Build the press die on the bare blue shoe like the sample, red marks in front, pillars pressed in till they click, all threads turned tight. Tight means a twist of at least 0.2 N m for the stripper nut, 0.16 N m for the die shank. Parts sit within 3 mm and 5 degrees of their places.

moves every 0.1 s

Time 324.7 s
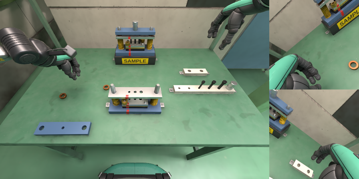C551 R572552346500600500500500600063t515508625i524586626m506586625r490540566l478539559e622519254 L436585337500600500500500400004t515463624i523443625m506445625r490460566l479461559e375538251 E500544

Lt500495500m500505500
Lt500499500i500501500m500499500
L497502499500497500500t500508500i500491500m500490500
L491504498500493500500t500515500i500485500m500484500
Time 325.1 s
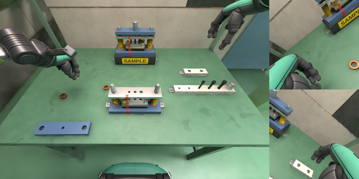C551 R572552346500600500500500600063t515508625i524586626m506586625r490540566l478539559e622519254 L435585337500600500503500400008t515464624i524442626m506441625r490460566l479461559e375538251 E500544

L484508497500488500500t500518500i500482500m500482500
L478511495500483500500t500516500i500484500m500485500
L473514494500478500500
L469516493500474501500
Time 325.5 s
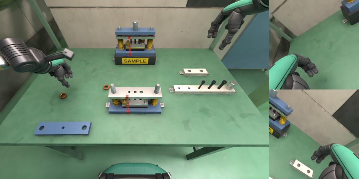C551 R572552346500600500500500600063t515508625i524586626m506586625r490540566l478539559e622519254 L425590334500600500530500405044t515482624i524423626m506424625r490460566l479461559e374538248 E500544

L467518493500473501500
L468519493500473500500t500501500
L474521494500475500500
L482523496500479501500
